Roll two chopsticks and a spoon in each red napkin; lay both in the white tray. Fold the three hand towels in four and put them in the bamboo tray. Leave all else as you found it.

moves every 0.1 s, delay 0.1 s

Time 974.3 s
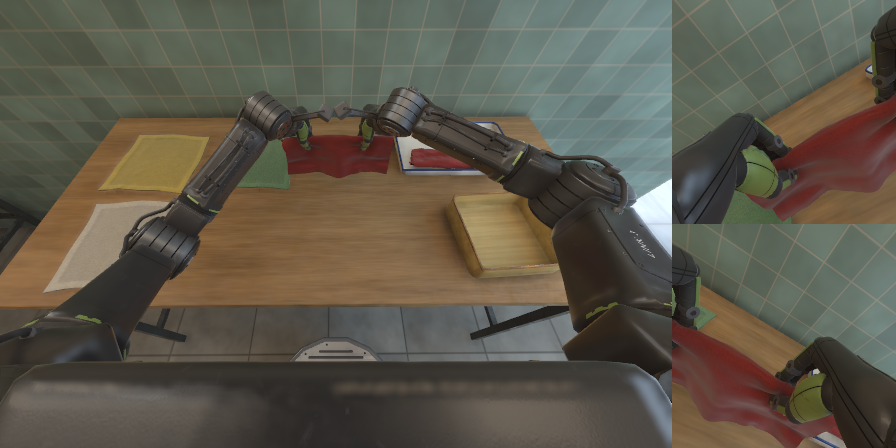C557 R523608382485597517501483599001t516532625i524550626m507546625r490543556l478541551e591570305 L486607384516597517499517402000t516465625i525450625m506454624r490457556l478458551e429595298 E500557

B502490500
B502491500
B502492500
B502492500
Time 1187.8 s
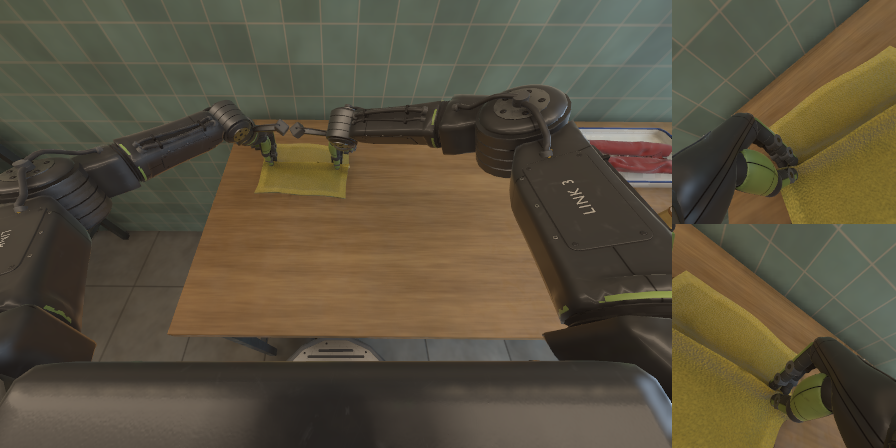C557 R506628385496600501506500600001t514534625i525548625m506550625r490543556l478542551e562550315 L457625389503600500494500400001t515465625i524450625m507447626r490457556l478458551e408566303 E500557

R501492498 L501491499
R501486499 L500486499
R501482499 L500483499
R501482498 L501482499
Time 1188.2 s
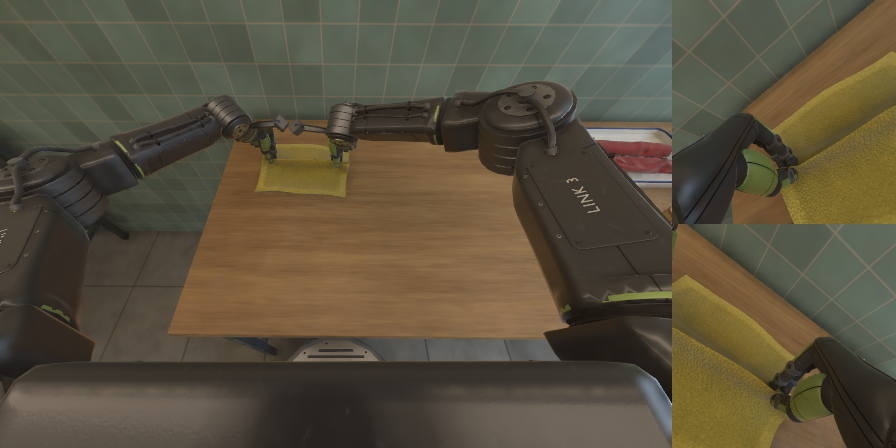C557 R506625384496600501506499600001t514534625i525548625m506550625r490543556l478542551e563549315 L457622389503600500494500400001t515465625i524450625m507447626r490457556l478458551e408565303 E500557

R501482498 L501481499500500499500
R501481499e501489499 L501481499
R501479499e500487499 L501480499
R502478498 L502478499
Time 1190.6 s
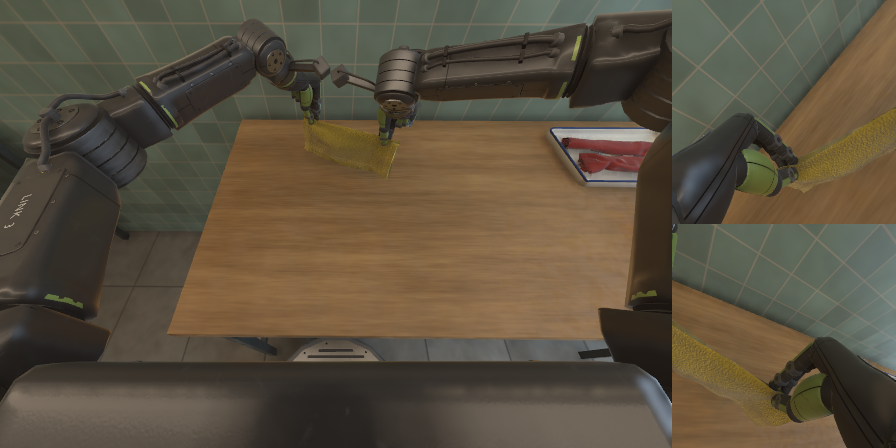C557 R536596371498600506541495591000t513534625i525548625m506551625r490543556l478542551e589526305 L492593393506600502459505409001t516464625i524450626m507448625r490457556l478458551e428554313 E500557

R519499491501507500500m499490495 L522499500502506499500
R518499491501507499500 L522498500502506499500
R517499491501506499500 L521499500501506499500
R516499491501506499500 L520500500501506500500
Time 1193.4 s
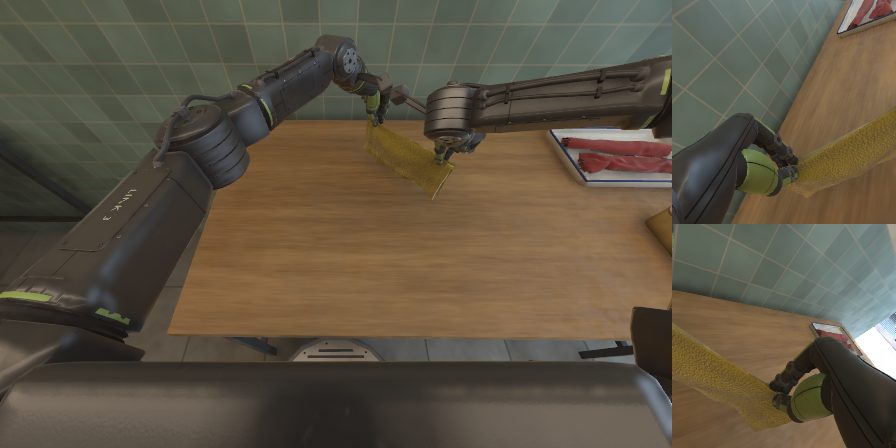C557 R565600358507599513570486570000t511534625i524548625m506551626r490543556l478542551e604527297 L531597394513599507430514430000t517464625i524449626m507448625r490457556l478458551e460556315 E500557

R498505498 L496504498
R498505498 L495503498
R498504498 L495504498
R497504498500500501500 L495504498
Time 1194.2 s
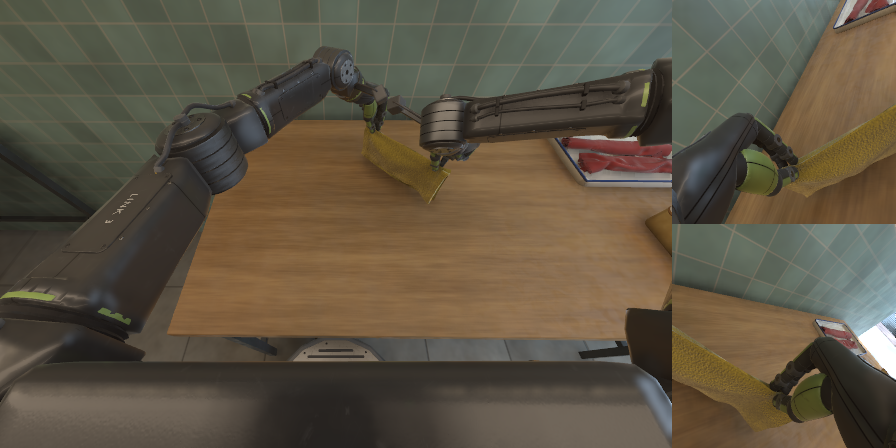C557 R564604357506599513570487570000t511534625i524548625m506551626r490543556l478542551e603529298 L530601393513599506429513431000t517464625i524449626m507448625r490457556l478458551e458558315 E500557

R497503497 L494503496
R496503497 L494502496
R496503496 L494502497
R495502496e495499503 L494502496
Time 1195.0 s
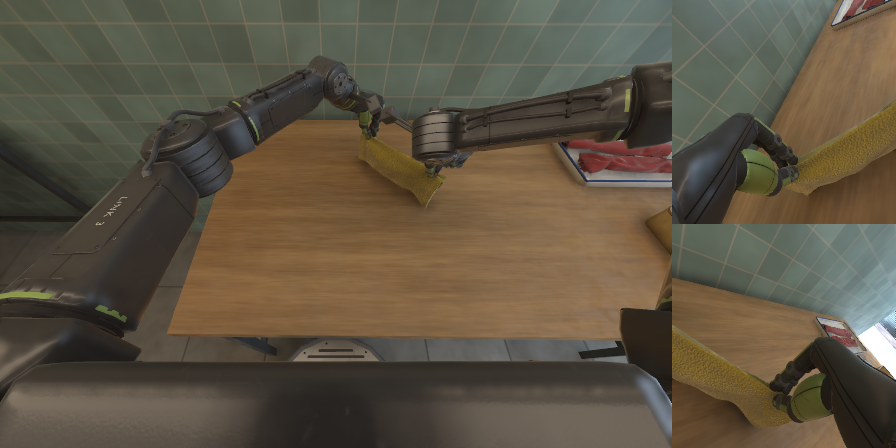C557 R562607355507599513570486570000t511534625i524548625m506551626r490543556l478542551e601530300 L528604391513599507429514431000t517464625i524449626m507448625r490457556l478458551e452560315 E500557

R495500495 L493501495
R495500495501500500500 L493500495
R495500494501500499500 L494500495
R494500494 L494500495
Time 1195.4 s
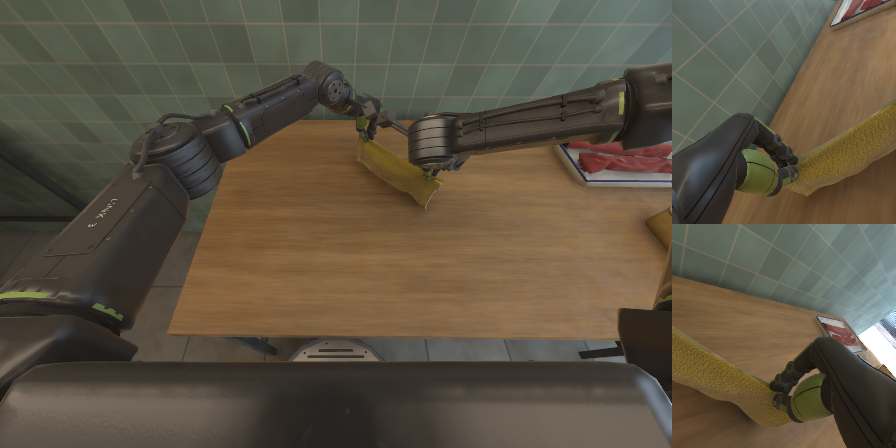C557 R560608353507599513570485569000t511534625i524548625m506551626r490543556l478542551e601530300 L526605389514599508429515431000t517464625i524449626m507448625r490457556l478458551e448561315 E500557

R494501495 L493500495501500499500
R495501495 L494500495
R495500494 L494500495e493499500
R495500495501500499500 L494500494e493499500
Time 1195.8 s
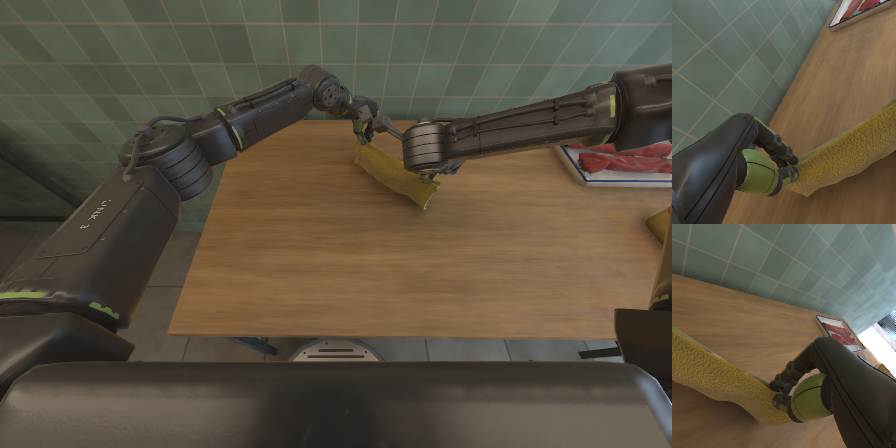C557 R558609351508599514570485569000t511534625i524548625m506551626r490543556l478542551e599531302 L524606387514599509429516431000t517464625i524449626m507448625r490457556l478458551e443562315 E500557

R495500495 L494500494500500499500e492501499
R495500495 L494500495
R495500495501500500500 L494500495501500499500
R496501495 L495500495
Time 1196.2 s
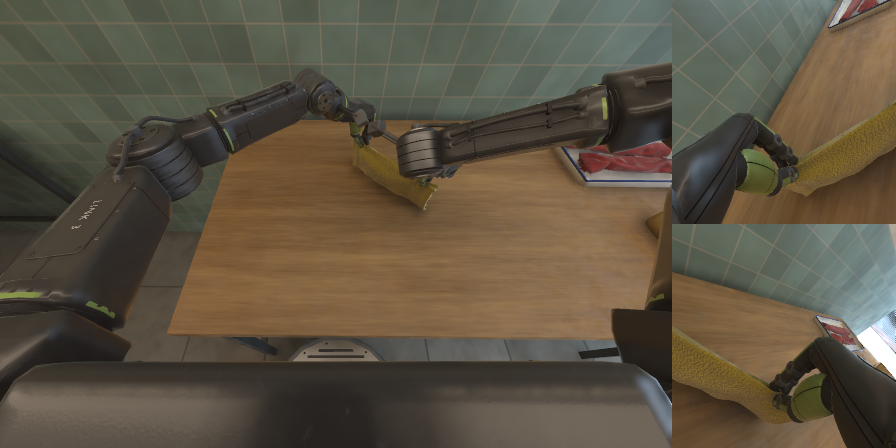C557 R557609350509599514570484569000t511534625i524548625m506551626r490543556l478542551e598531302 L522606386515598508430517431000t517464625i524449626m507448625r490457556l478458551e440562315 E500557

R496501495501499499500 L495501495
R496501495 L495501495
R495501495 L495501495501500499500
R495501495 L495501495
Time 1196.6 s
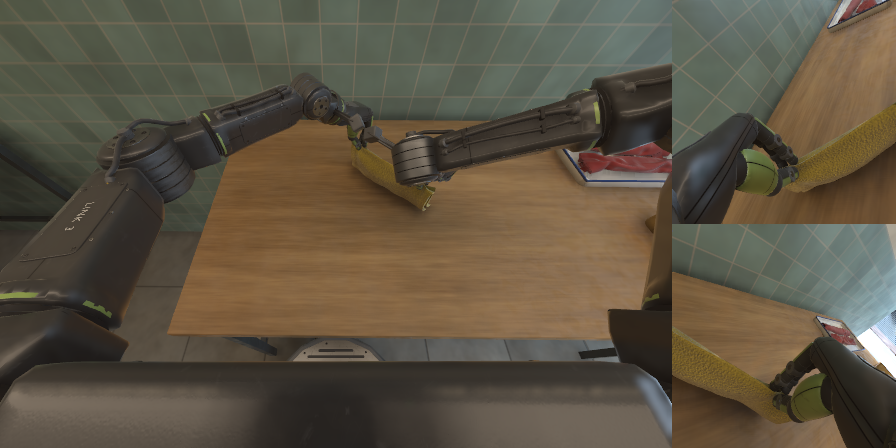C557 R555610348510598516570482570000t511534625i524548625m506551626r490543556l478542551e596532304 L521607384516598510430518431000t517464625i524449626m507448625r490457556l478458551e436563314 E500557

R496501495501500499500 L495501495
R496501495 L495501495501500499500
R496501495 L496501495
R496501495501500499500 L496501495
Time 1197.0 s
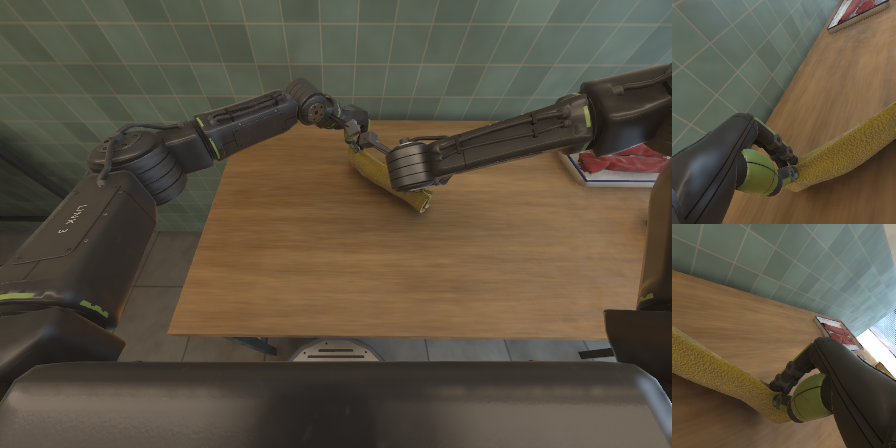C557 R553611347510598517569481569000t511534625i524548625m506552626r490543556l478542551e595532304 L519608383517598511430520431000t517464625i524449626m507448625r490457556l478458551e433564313 E500557

R496501495 L495501495501500499500
R496501495501500499500 L495501495
R495501495e493499503 L496501495501500499500
R495501495501500499500 L496501495
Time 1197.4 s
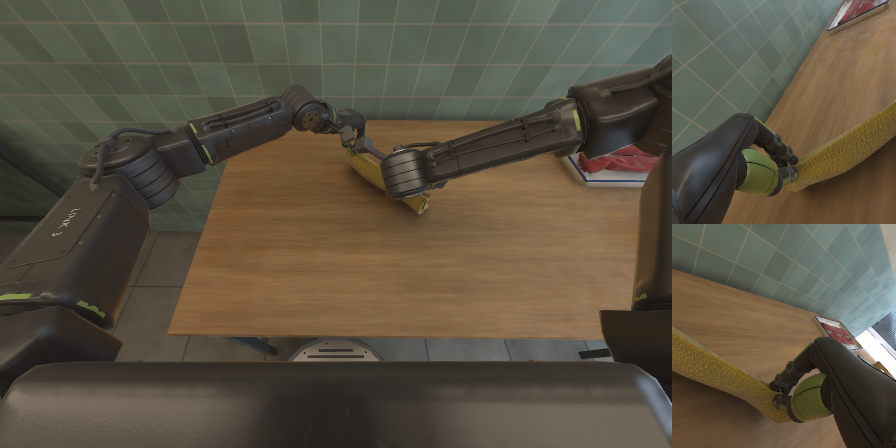C557 R552612345511598518569479569000t511534625i524548625m506552626r490543556l478542551e593533306 L517609381518598512430521431000t517464625i524449626m507448625r490457556l478458551e430565312 E500557

R496501495 L495501495501500499500
R497501495501501499500 L496501495
R496502495 L496501495501500499500
R496502495501500499500 L496501495
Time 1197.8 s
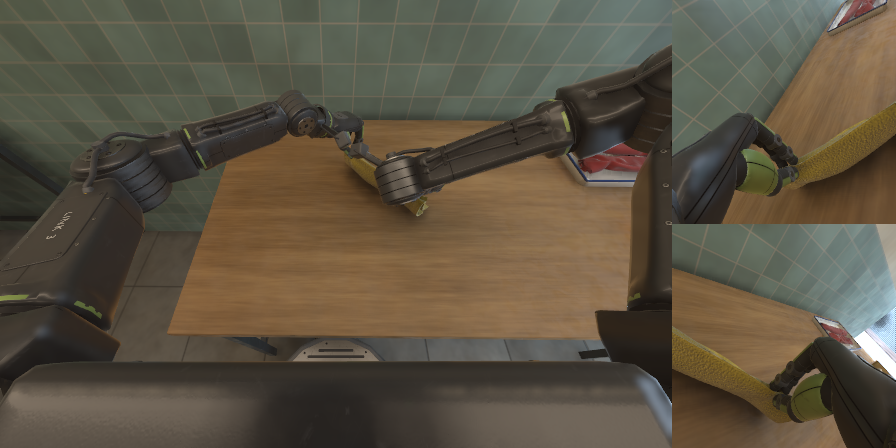C557 R550613344513597519569478568000t511534625i524548625m506552626r490543556l478542551e591533307 L516610379519597513431523432000t517464625i524449626m507448625r490457556l478458551e428566312 E500557

R496502495 L496502495501500499500e495499499
R496502495501500499500 L497502495e496499499
R496501495 L496501496501500499500
R496501496501500499500 L496501495
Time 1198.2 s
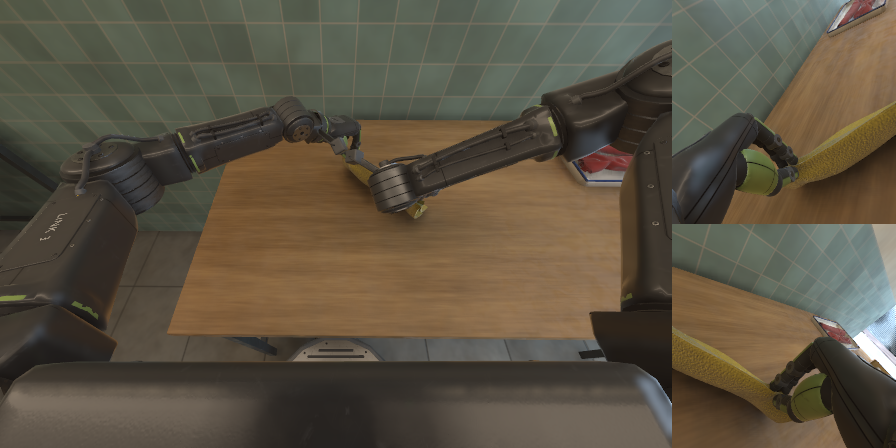C557 R549614342514597520569476568000t511535625i524548625m506552626r490543556l478542551e588535308 L514611378520597514431525432000t517464625i524449626m507448625r490457556l478458551e425566311 E500557

R496502496501500499500 L496502495501500499500
R497502496501500499500 L496502495501500499500
R497502495501500499500 L496502495501500499500
R496502495501500499500 L497502495
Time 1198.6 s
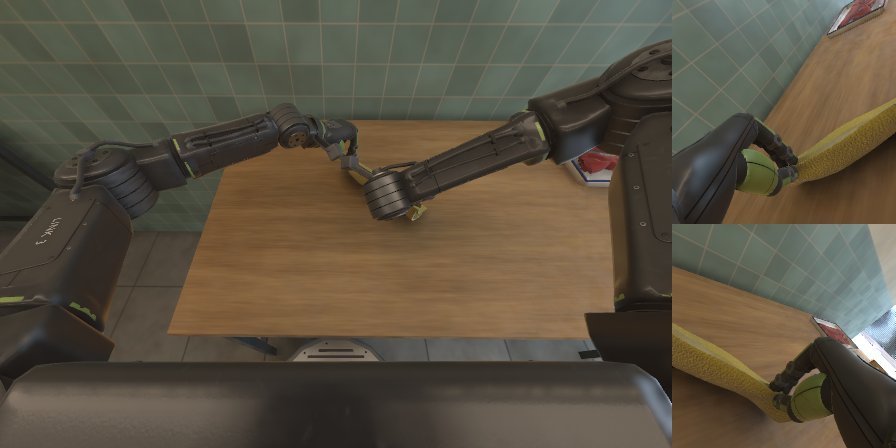C557 R547615341515597521569474568000t511535625i524548625m506552626r490543556l478542551e586536309 L513613376522596515431526432000t517464625i524449626m507448625r490457556l478458551e422567309 E500557

R496502495501500499500 L497502495501500499500
R497503496501500499500 L496502496
R497503496501500499500 L496503496501500499500
R497502496501500499500 L497503495502500499500
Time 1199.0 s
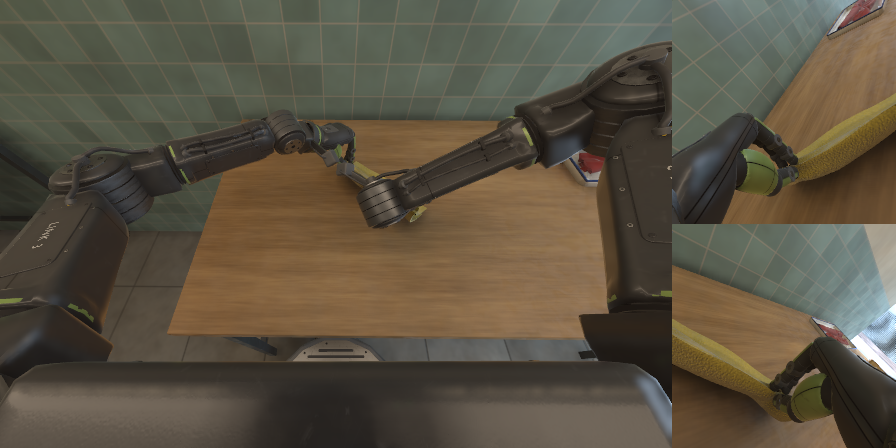C557 R546617339517596523568472568000t511535625i524548625m506552626r490543556l478542551e583538311 L511614375523596517432528432000t517464625i524449626m507448625r490457556l478458551e420569308 E500557

R497502495501500499500 L497502495
R496502495501500499500 L497501496501500499500
R496503496501500499500 L497502496
R497503496501500499500 L497503496501500499500
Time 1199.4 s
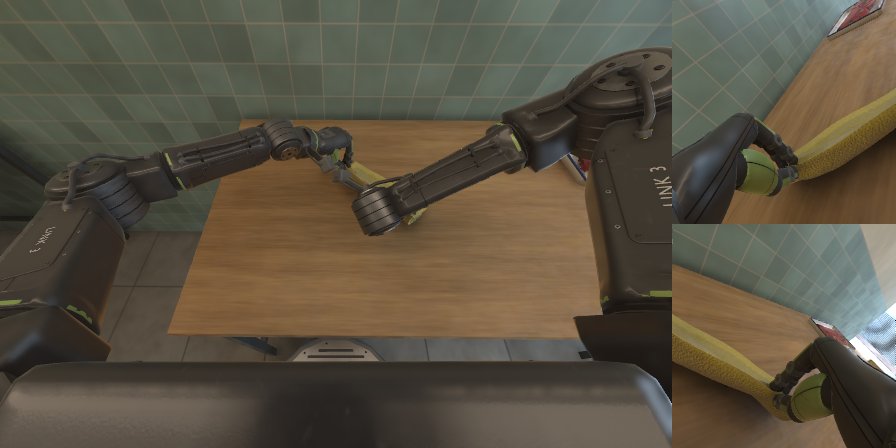C557 R544618338518595524568470567000t511535625i524548625m506552626r490543556l478542551e581539312 L510616374524595518432530433000t517464625i524449626m507448625r490457556l478458551e418571307 E500557

R497502496502500499500 L497503496
R497502496 L497502495501500499500
R497503496 L497502495502500499500
R497503496501500499500 L497503496
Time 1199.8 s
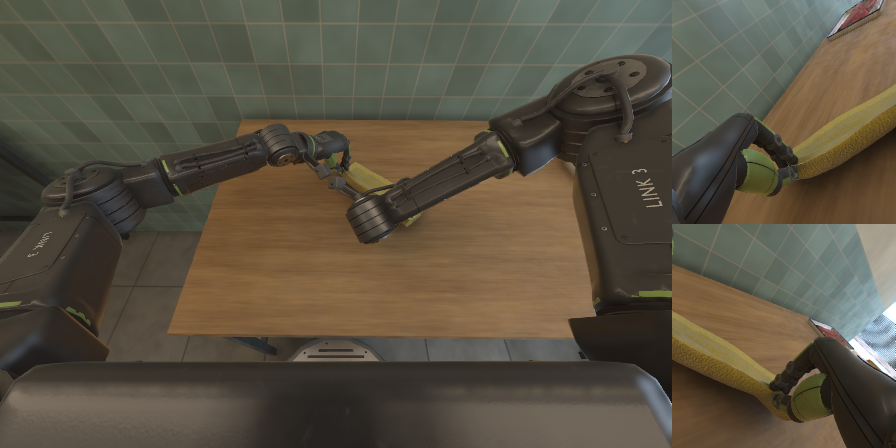C557 R543620336520595526567468567000t511535625i524548625m506552626r490543556l478542551e578542313 L509617372526595520433532433000t517464625i524449626m507448625r490457556l478458551e416573305 E500557

R497503496 L497503496501500499500
R497503496501500499500e491502502 L497503496
R497502496502500499500 L497503495501500499500
R497502496 L497502495
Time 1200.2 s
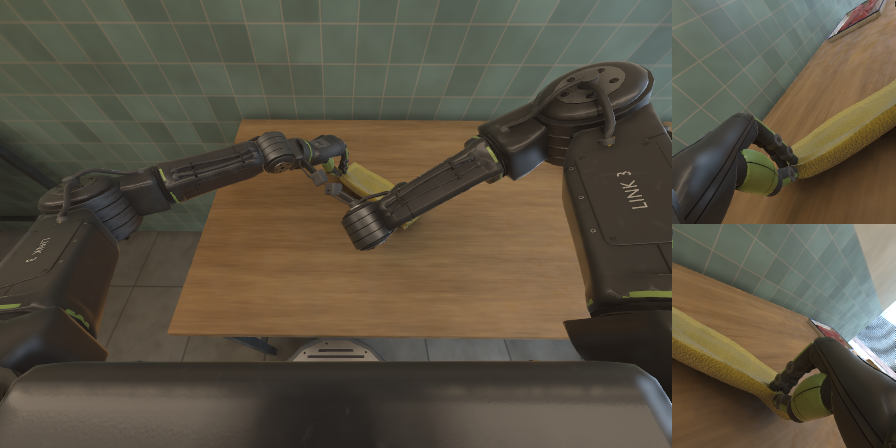C557 R542622335521594527567466566000t511535625i524548625m506552626r490543556l478542551e576543314 L507619371527594521433534434000t517464625i524449626m507448625r490457556l478458551e414575303 E500557

R497503495501500499500 L497503496501501499500
R497503496501500498500 L498503496502501498500
R497504496 L497503496
R497503496501500499500 L497503496501500499500
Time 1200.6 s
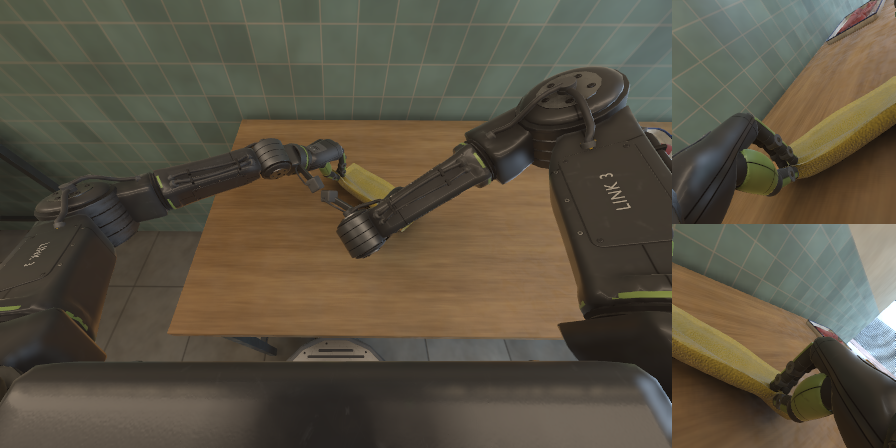C557 R540623334523593529566464566000t511535625i524548625m506552626r490543556l478542551e572545314 L506621370529593523433537435000t517464625i524449626m507448625r490457556l478458551e412577302 E500557

R498503496 L498503496501500499500
R498503496501500499500 L498503496501500499500
R498503496502500499500 L498503496501500499500
R497503496 L497503496501500499500
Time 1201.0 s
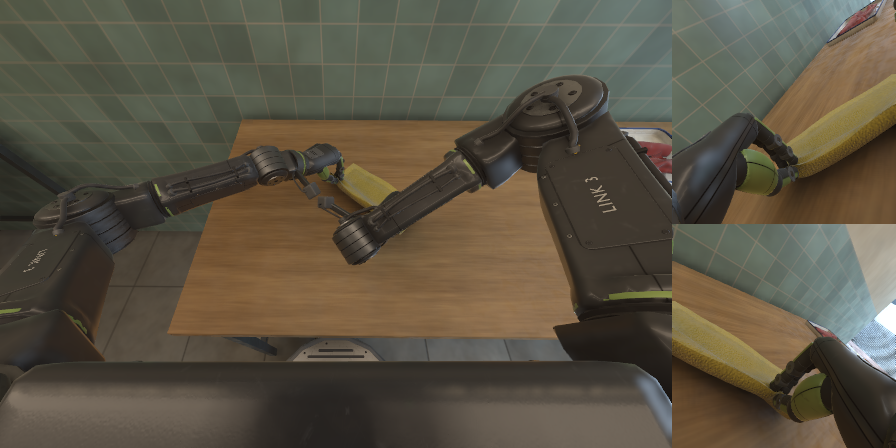C557 R539625332524592530565462565000t511535625i524548625m506552626r490543556l478542551e569548315 L505623368531592524434539436000t517463625i524449626m507448625r490457556l478458551e410579299 E500557

R497504497501500499500 L497503496501500499500
R498504497501500499500 L498503496501500499500
R498504496501500499500 L498503496502500499500
R498503496501500499500 L498503496
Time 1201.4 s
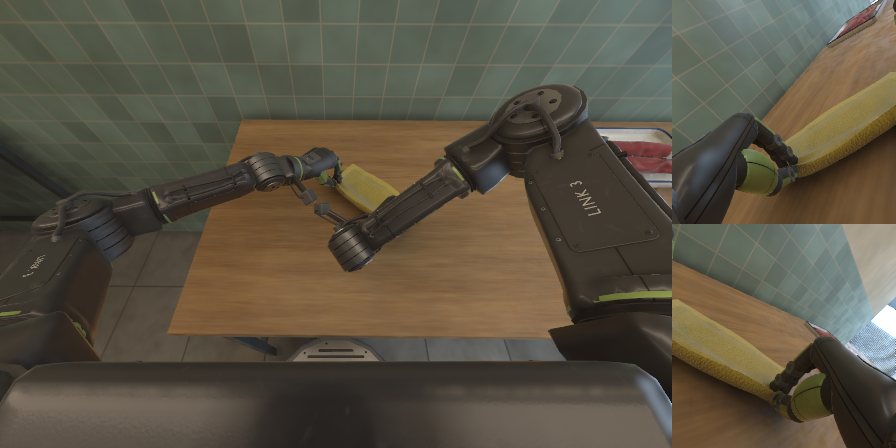C557 R538627331526591531565460564000t511535625i524548625m506552626r490543556l478542551e568550315 L504625367532591525435540436000t517463625i524449626m507448625r490457556l478458551e409581298 E500557

R498503497502500499500 L498504496501500499500
R498503497 L498504496501500499500
R498504496501500499500 L498504496501500499500
R498503497 L498502497
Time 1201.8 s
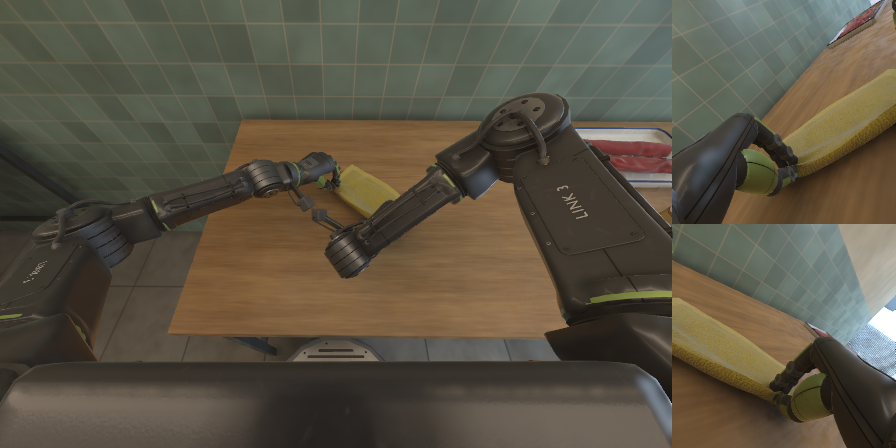C557 R537629330527590533564457564000t511535625i524548625m506552626r490543556l478542551e565554315 L502627366533590527435543437000t517463625i524449626m507448625r490457556l478458551e408584295 E500557

R499501498 L499501498
hold
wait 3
L501499500
hold
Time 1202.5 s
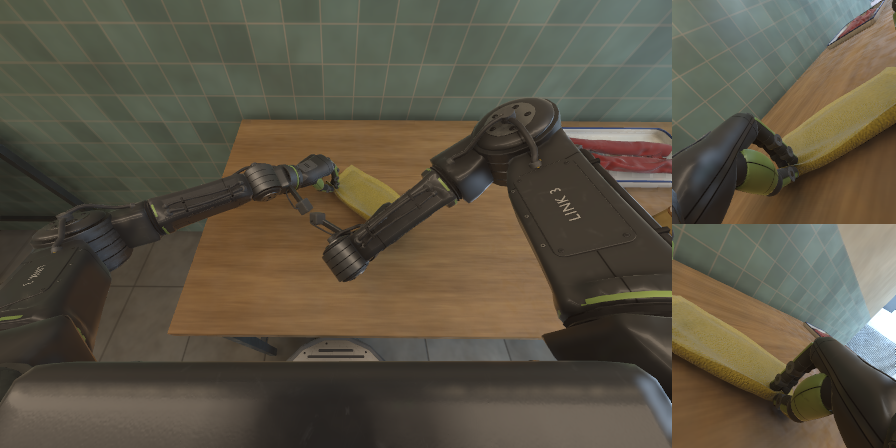C557 R536630330528590533564457564000t511535625i524548625m506552626r490543556l478542551e564554315 L502628366534590527436543437000t517463625i524449626m507448625r490457556l478458551e407585295 E500557

hold
R502499499 L502499499500499501500e502497503
R502499499499500502500t505516495i499497499m500494496r500500501l501499501 L503498499499499502500t499486495i498505498m499504497r500501501l500500501e503496505
R502498499497500503500t504502498i501512502m500507498r500499504l501498503e506493500 L503498499498499502500t499500498i500493500m500492499r500501504l500500503
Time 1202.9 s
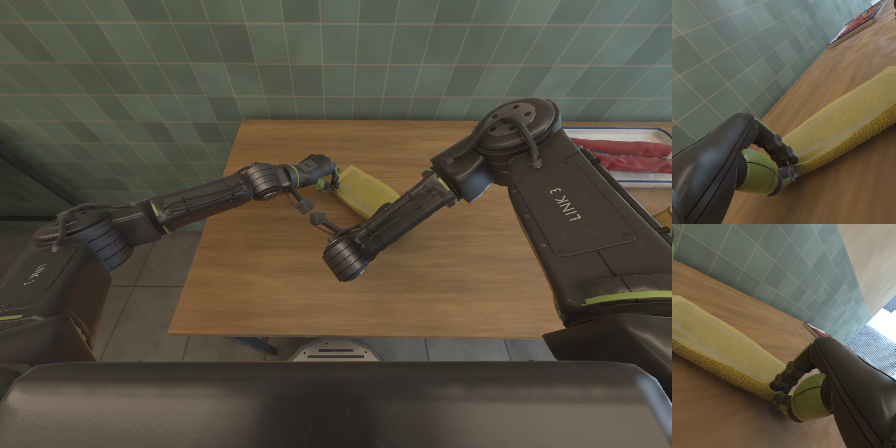C557 R537630330527590533564457564000t511535625i524548625m506552626r490543556l478542551e565554315 L502628366533590527436543436000t517463625i524449626m507448625r490457556l478458551e408584296 E500557

R501498498497500503500t504490500i500521501m500517499r500498508l500499505 L501498499497500502500t498512499i501483500m500483500r500501506l500501505
R500497499498500502500t503486500i500520500m500517499l500499504 L500497499497500503500t498515500i500481499m500483500r500502508l501502506
R500498499497500502500t501487501i499516499m500513500r500499505 L500498499497500503500t499513500m500488500l501502505
R501498499497500503500t500494500i500507499m500505500r500500502l500500502 L501498498497500503500t500506500m500495500
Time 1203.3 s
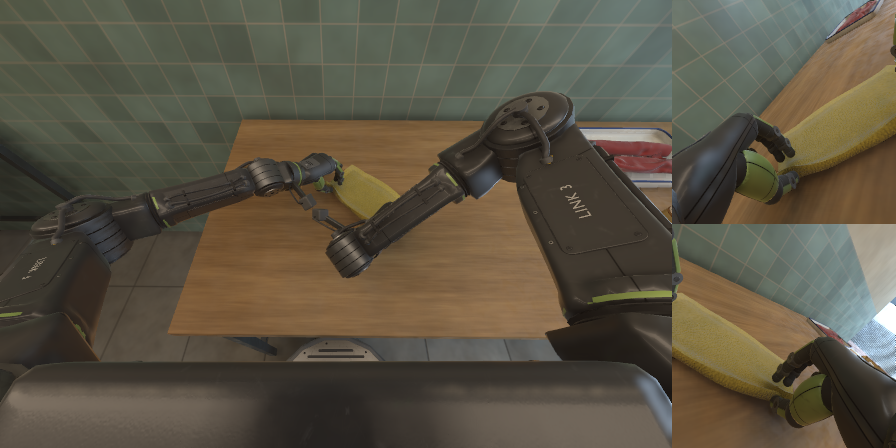C557 R537630330524592530566462565024t515528624i524565627m506567625r490541563l478540556e566552315 L502627366530592524435538434024t515472624i524434626m507433625r490459562l478460556e408581297 E500557

R501498498497500503500t500499500r500500502l500500502 L500498499497500503500t500502500i500499500m500499500r500500502
R500498498497500503500i500499499m500499500 L500497499498500503500r500500501l500500501
R500498499498500503500 L500498499498500502500
R500498499498500503500l501500501 L500497499497500502500t500499500
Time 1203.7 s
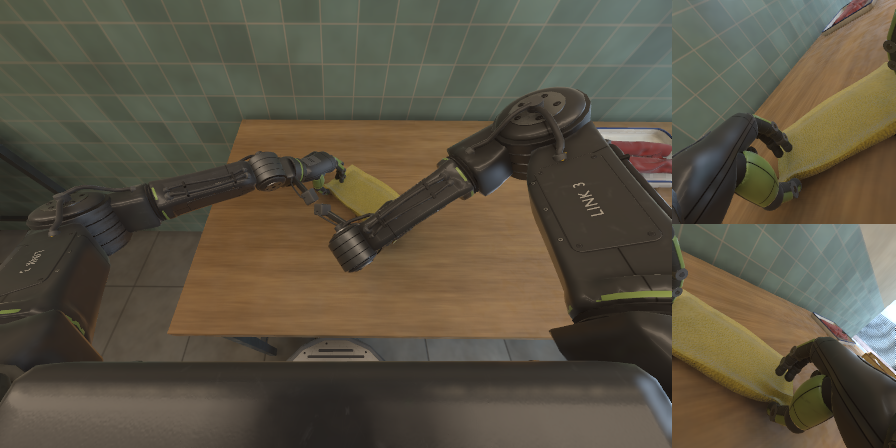C557 R536629329520595525567468567035t515522624i524571625m506572625r490541566l478540558e569551315 L502627366526595520433532433035t515478624i524429625m507428625r490460566l479461559e409578299 E500557

R501498498497500502500 L499498499497500503500
Rl501499501
R500499499
hold
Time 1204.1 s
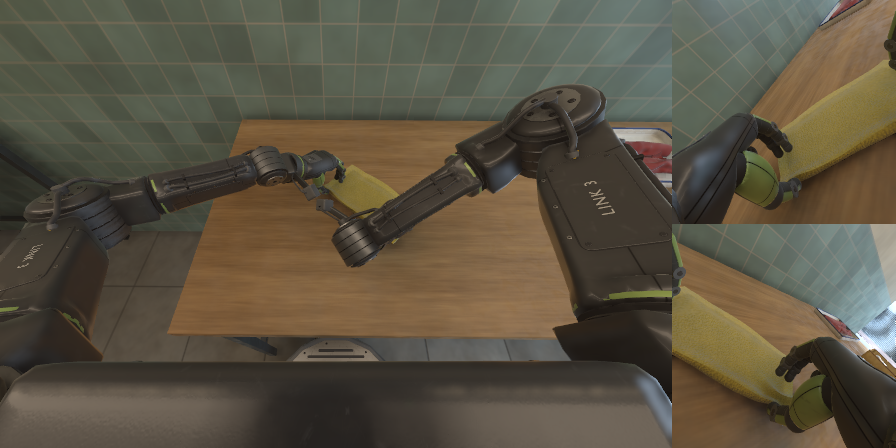C557 R536629329517596522568472568034t515522624i524571625m506571625r490540566l479540559e572550315 L502627365523596517432528432034t515478624i524429625m507428625r490460566l478461560e410576301 E500557

hold
hold
hold
R501493498498500502500 L501492497498500502500
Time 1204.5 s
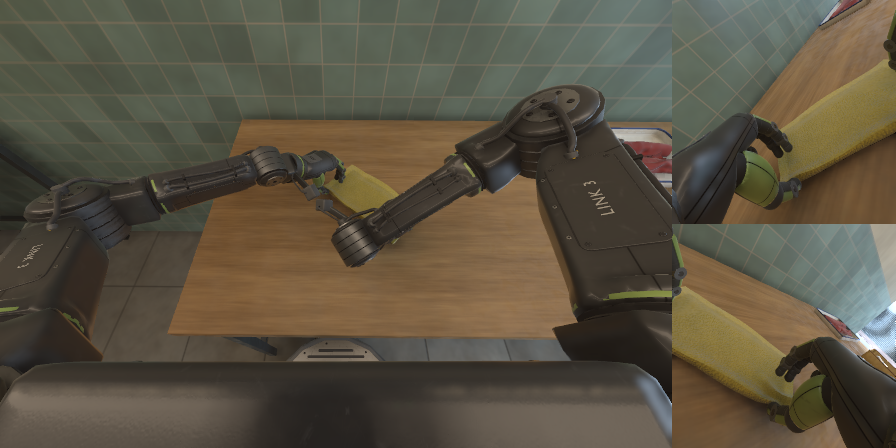C557 R536629329517596522568472568034t515522624i524571625m506571625r490540566l479539560e572550315 L502627365523596517432528432034t515478624i524429625m507428625r490460566l478461560e410576301 E500557

R502487497497499504500 L501486495496499504500
R503485498496498505500 L501484495496499504500
R503486499496497504500e515483496 L501485495496498503500
R505486502497496503500 L500485497496496503500
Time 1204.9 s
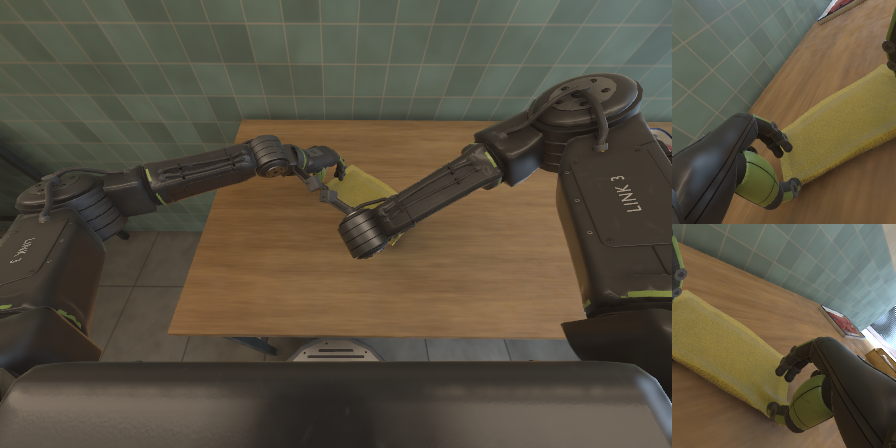C557 R537624328511598518568480570034t515522624i524571625m506571625r490540566l479539560e576546314 L501622364518598512432521430034t515478624i524429625m507428625r490460566l478461560e410572302 E500557

R508485505497494503500 L499485498496494502500
R512485509496492504500 L500485498496492502500
R515486511496490503500 L501485498496490502500
R517486512497488503500 L501485498496489502500
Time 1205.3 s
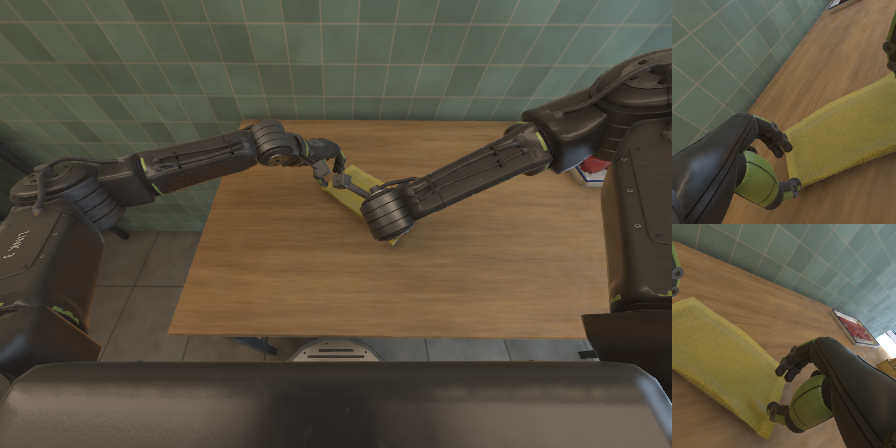C557 R540618331504599513561487578034t515522624i524571625m506571625r490540566l479539560e586538310 L501616362513599507439514422034t515478624i524429625m507428625r490460566l478461560e411569304 E500557

R516487514498488503500 L500487498496488502500
R514487514498488502500 L500488498496488502500
R512488513498487502500 L499489498497488502500e508492506
R510490513497488502500 L499490496497488501500e506492505
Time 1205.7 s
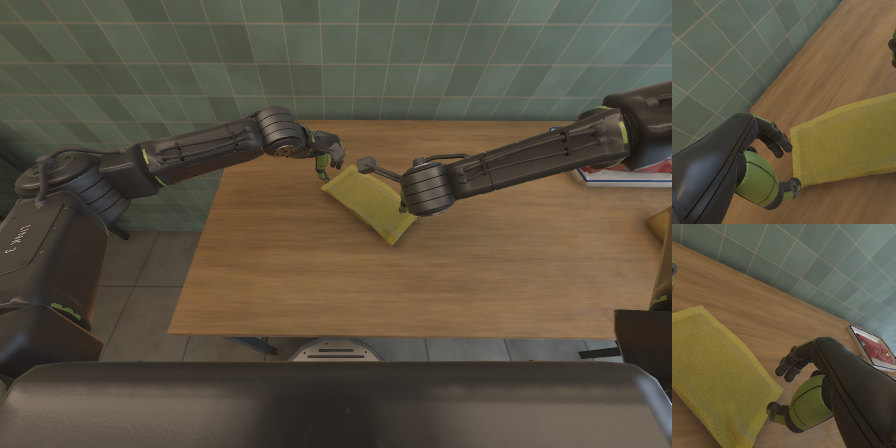C557 R546613337497599510546492589034t515522624i524571625m506571625r490540566l479539560e601533301 L501610362510599504454508411034t515478624i524429625m507428625r490460566l478461560e413567306 E500557

R508491513497488501500 L500491494497488500500
R506491512498488501500 L501491493497488500500
R505491512498488501500e518506486 L501492493497488500500
R505492512498488501500e515507488 L501493492498488500500
